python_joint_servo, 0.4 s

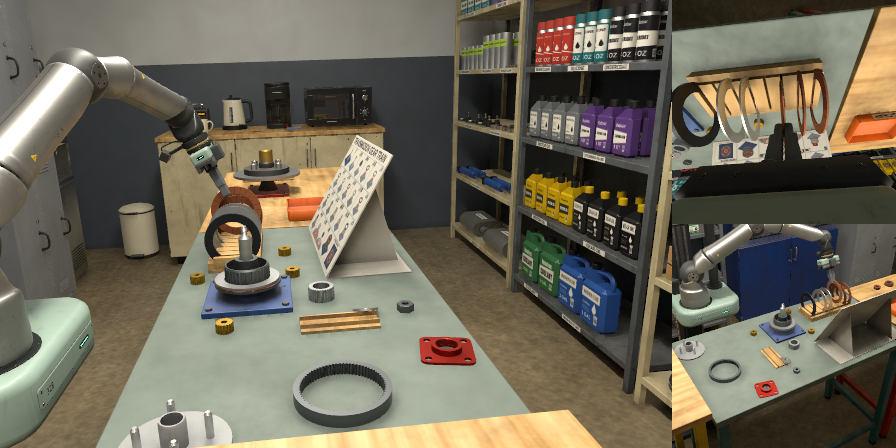R joints -74 51 -3 59 -24 63 82, 336 646 975, 42 3 -91, 0 100 3, 2. Torso joints 498. Base. Camera 474 -727 1247, 10 96 -26, 99 -11 -3
arm.servo_j([-1.287, 0.884, -0.044, 1.023, -0.419, 1.101, 1.437])
arm.gripper.move(0.002)
torso.move(0.498)
base.move(0.000, 0.000, 0.000)

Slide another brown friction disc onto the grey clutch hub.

arm.servo_j([-1.296, 0.820, -0.048, 0.897, -0.437, 1.331, 1.295])
arm.gripper.move(0.000)
